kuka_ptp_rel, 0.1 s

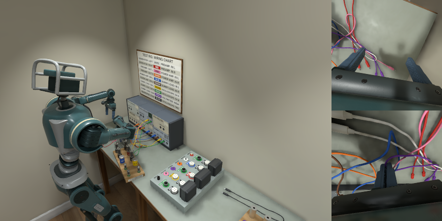R joints 64 -13 -93 61 45 -68 63, 479 174 841, 38 14 -91, -34 94 1, 3. L joints 58 56 -53 82 76 -108 22, 460 394 958, -21 -1 -98, -2 100 0, 98. Torso joints 445. Base. Camera -243 -1115 1779, 60 66 -44, 73 -68 -2

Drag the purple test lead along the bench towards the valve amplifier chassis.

R: PTP_REL {A1 0.60, A2 1.03, A3 0.86, A4 1.89, A5 0.53, A6 -2.02, A7 1.20}
R: GRIP(0.0)
